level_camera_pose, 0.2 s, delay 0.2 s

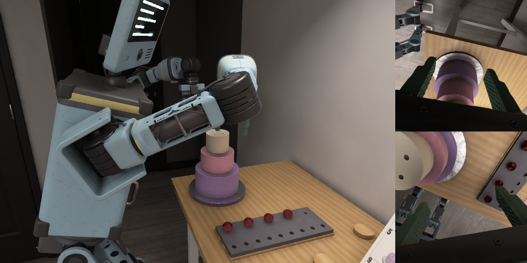R 114 309 908, 0 100 1, 84 0 -54, 95. L -25 323 1244, 4 99 -15, 96 0 29, 70. Base. Camera 1478, 0 33 95, 100 1 0
R529577477500600501584500446095 L494581561504599485596500529070 B500500500

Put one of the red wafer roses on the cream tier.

R534593461500600500586500449091
